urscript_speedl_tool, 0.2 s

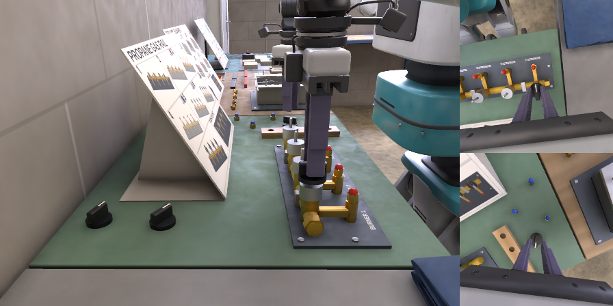R 161 257 979, 0 100 0, 63 0 78, 26. L 116 213 479, 0 100 0, -6 0 -100, 21. Base. Camera 316, -1 37 93, 100 3 0

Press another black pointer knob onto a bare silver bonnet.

speedl(in_tool([0.000, 0.000, 0.000, 0.00, 0.00, 0.00]), a=5) # right
rq_move(204) # right
speedl(in_tool([-0.002, 0.002, -0.010, 0.00, 0.00, 0.00]), a=5) # left
rq_move(212) # left
set_base([0.000, 0.000, 0.00])
